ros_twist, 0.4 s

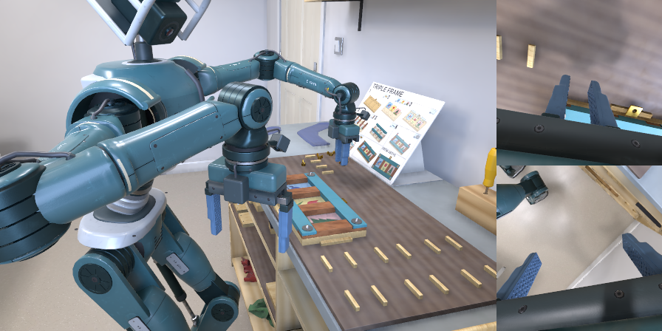R 300 -331 194, 0 1 -100, 94 -34 0, 110. L 520 291 93, 0 0 -100, 37 -93 0, 26. Base. Camera 368 -844 515, -12 92 -36, 99 12 -2

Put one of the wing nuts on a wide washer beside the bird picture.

right_twist: {linear: {x: 0.000, y: 0.000, z: 0.000}, angular: {x: 0.00, y: 0.00, z: 0.00}}
right_gripper: {position: 0.110}
left_twist: {linear: {x: -0.004, y: 0.238, z: 0.001}, angular: {x: 0.00, y: -0.02, z: 0.20}}
left_gripper: {position: 0.026}
cmd_vel: {linear: {x: 0.000, y: 0.000}, angular: {z: 0.000}}
